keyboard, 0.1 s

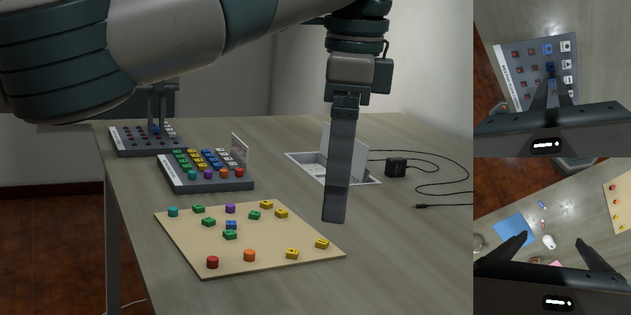R 133 251 672, 0 100 0, 21 0 98, 128. L -218 487 1759, 0 100 0, 95 0 31, 22. Base. Camera 534, 2 31 95, 100 -5 0

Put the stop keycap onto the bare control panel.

L> x22
